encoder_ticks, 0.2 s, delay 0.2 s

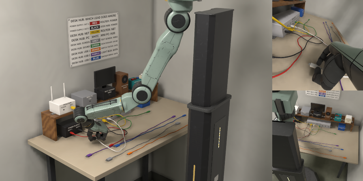R joints -37 19 57 -31 -102 158, 499 146 799, 28 -13 -95, -41 -91 0, 0, tips 22 42 128, 25 69 131, 8 52 77, -13 50 70. Torso joints 789. Base. Camera -857 1601 1760, 56 -76 -32, -80 -59 0
1625,2263,2695,1695,885,3847,0,22,42,128,25,69,131,8,52,77,-13,50,70,789,0,0,2048

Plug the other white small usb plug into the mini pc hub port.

1620,2245,2747,1692,851,3833,1,24,52,124,26,60,126,8,54,76,-13,51,68,789,0,0,2048
